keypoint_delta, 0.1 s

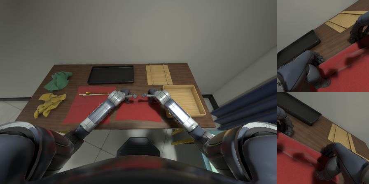R 92 657 365, -16 99 -1, 0 1 100, 64, tips 15 7 124, 21 87 125, 4 86 125, -13 87 122, -27 85 110. L -79 658 360, 16 99 -1, -1 -1 -100, 64, tips 15 -7 124, 21 -86 126, 4 -86 125, -13 -87 122, -28 -89 109. Base. Head 0 57. Camera 674, 0 84 54, 100 0 0

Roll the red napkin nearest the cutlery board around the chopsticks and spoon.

R500503500500499495500501504t500500500i500500500m500500500r500498500l499502499 L500503500500498495499500504t500499500i500500500m500500500r500500500l500500500 B500500500
